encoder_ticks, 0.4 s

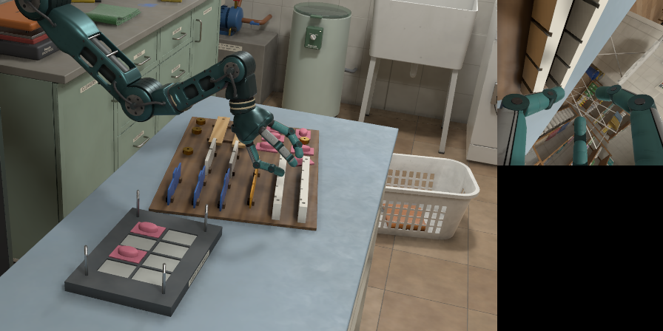R joints 26 47 79 -4 -112 -6, 657 -296 122, 72 -36 -60, 58 -18 80, 50, tips 0 -33 152, 29 17 153, -29 17 153. Torso joints 626. Base. Camera 374 -1712 800, 12 89 -44, 99 -10 8
2349,2578,2947,2002,772,1981,50,0,-33,152,29,17,153,-29,17,153,626,0,0,2048

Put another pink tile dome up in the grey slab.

2211,2589,2915,1773,826,1673,49,0,-33,152,28,16,153,-29,17,153,626,0,0,2048
